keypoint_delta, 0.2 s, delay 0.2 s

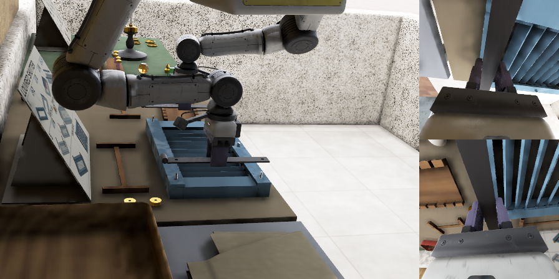R -33 515 1623, -1 100 0, 24 0 -97, 27. L 64 514 1225, 0 100 0, -24 0 97, 27. Base. Camera 1412, 3 36 93, 100 -9 0

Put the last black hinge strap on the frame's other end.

R504523507508499474494499527 L501523506509501474496501527 B500500500
